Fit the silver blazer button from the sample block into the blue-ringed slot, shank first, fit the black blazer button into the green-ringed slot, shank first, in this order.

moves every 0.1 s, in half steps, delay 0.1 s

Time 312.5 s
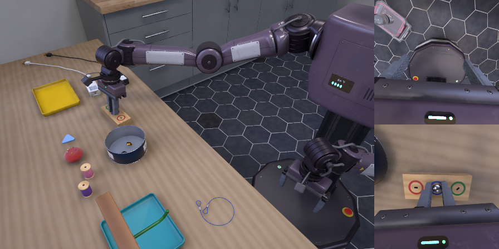C543 R427652434488599488426500568019e518604451 L586682359500600500432500573110e671659364

hold
R504496500500500500510
R506496499500500500509
hold
R504498500
hold
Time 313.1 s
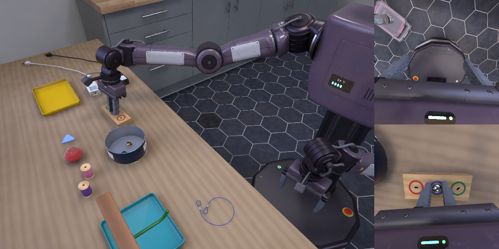C543 R427652434489599488426500568021e518604451 L586682359500600500432500573110e671659364

hold
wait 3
Re497486507
Re494474509
R506486501
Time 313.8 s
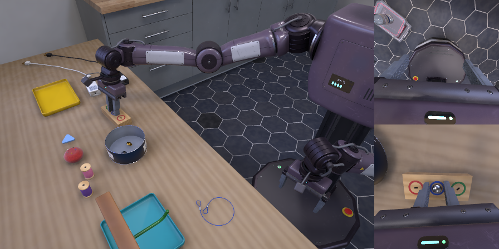C543 R427652434489599488426500568028e518603451 L586682359500600500432500573110e671660364

R506466501
R507450489501496502500
R514444470502490503500e495478484
R526456447505482504500e495474477
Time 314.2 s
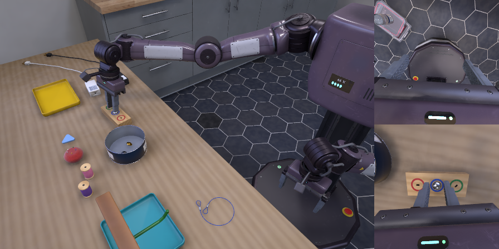C543 R427646433488599488426499567028e517599451 L586682359500600500432500573110e671659364

R535480422509472504500e499482468
R541496407510466505500e502498454
R541500402511464507500e506508449
R542500404511464507500e508506448
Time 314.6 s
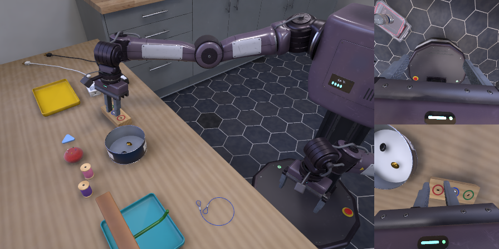C543 R432641420487599491416494554028e517597444 L586682359500600500432500573110e671659364

R542500404511466507500e509502450 L503498501
R540500405511466507500
R539500410510468505500
R534500425508472505497
